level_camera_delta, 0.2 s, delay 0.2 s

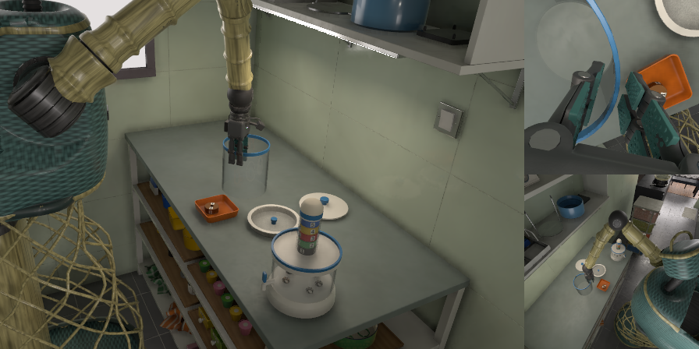R -38 720 1478, 0 100 0, -31 0 -95, 29. Base. Camera 884, 3 47 88, 100 -7 0

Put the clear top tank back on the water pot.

R500499501500500500471 B500500500
